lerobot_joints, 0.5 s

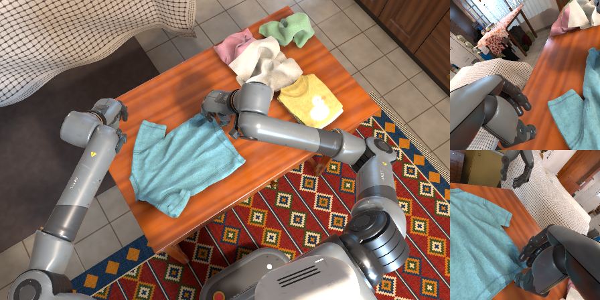R joints 31 47 -30 121 46 -79 26, 564 -131 869, 0 -1 -100, 87 48 -1, 19, tips 17 30 123, 25 65 125, 6 66 124, -14 66 121. L joints 67 55 -64 91 73 -52 16, 689 118 875, 1 0 -100, -81 59 -1, 24, tips 16 -27 123, 25 -67 125, 6 -68 124, -14 -68 121. Torso joints 541. Base. Camera 143 74 1834, 32 -17 -93, -50 -87 -1
{"right_j1.pos": 31.3, "right_j2.pos": 47.3, "right_j3.pos": -30.0, "right_j4.pos": 121.3, "right_j5.pos": 45.8, "right_j6.pos": -79.3, "right_j7.pos": 25.7, "right_grip.pos": 20, "right_thumb_x.pos": 16.9, "right_thumb_y.pos": 29.5, "right_thumb_z.pos": 123.0, "right_index_x.pos": 25.1, "right_index_y.pos": 65.0, "right_index_z.pos": 124.9, "right_middle_x.pos": 5.6, "right_middle_y.pos": 65.9, "right_middle_z.pos": 124.4, "right_ring_x.pos": -14.3, "right_ring_y.pos": 66.5, "right_ring_z.pos": 120.9, "left_j1.pos": 67.4, "left_j2.pos": 54.8, "left_j3.pos": -63.9, "left_j4.pos": 91.5, "left_j5.pos": 73.5, "left_j6.pos": -52.3, "left_j7.pos": 16.3, "left_grip.pos": 26, "left_thumb_x.pos": 16.4, "left_thumb_y.pos": -26.7, "left_thumb_z.pos": 123.4, "left_index_x.pos": 25.4, "left_index_y.pos": -67.5, "left_index_z.pos": 124.9, "left_middle_x.pos": 5.6, "left_middle_y.pos": -67.8, "left_middle_z.pos": 124.3, "left_ring_x.pos": -14.4, "left_ring_y.pos": -67.5, "left_ring_z.pos": 121.2, "t1.pos": 541.4, "forward.pos": 0.0, "left.pos": 0.0, "turn_left.pos": 0.0}

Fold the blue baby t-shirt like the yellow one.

{"right_j1.pos": 32.1, "right_j2.pos": 44.2, "right_j3.pos": -36.6, "right_j4.pos": 127.7, "right_j5.pos": 43.9, "right_j6.pos": -80.0, "right_j7.pos": 26.9, "right_grip.pos": 19, "right_thumb_x.pos": 16.9, "right_thumb_y.pos": 28.7, "right_thumb_z.pos": 123.1, "right_index_x.pos": 25.0, "right_index_y.pos": 64.0, "right_index_z.pos": 124.1, "right_middle_x.pos": 5.6, "right_middle_y.pos": 64.7, "right_middle_z.pos": 124.4, "right_ring_x.pos": -14.3, "right_ring_y.pos": 65.1, "right_ring_z.pos": 120.9, "left_j1.pos": 67.8, "left_j2.pos": 50.1, "left_j3.pos": -64.5, "left_j4.pos": 87.8, "left_j5.pos": 73.0, "left_j6.pos": -52.0, "left_j7.pos": 14.4, "left_grip.pos": 25, "left_thumb_x.pos": 16.0, "left_thumb_y.pos": -25.6, "left_thumb_z.pos": 123.4, "left_index_x.pos": 25.4, "left_index_y.pos": -66.5, "left_index_z.pos": 124.9, "left_middle_x.pos": 5.6, "left_middle_y.pos": -68.2, "left_middle_z.pos": 124.3, "left_ring_x.pos": -14.4, "left_ring_y.pos": -66.5, "left_ring_z.pos": 121.3, "t1.pos": 542.4, "forward.pos": 0.0, "left.pos": 0.0, "turn_left.pos": 0.0}
